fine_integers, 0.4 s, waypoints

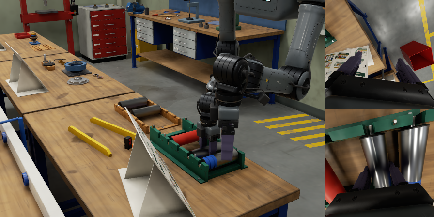R 249 -35 53, 0 0 -100, -7 100 0, 49. L 481 392 324, 0 0 -100, 57 82 0, 94. Base. Camera 1043 1130 789, -42 -83 -36, -89 46 -1
24946,-3479,5326,1024,-31399,35,4930,48132,39234,32410,9452,29954,-34,9400,0,0,0

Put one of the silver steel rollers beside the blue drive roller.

24978,-3491,5224,1102,-31385,66,6228,48157,39242,32362,9451,29953,-41,9400,2,5,-1
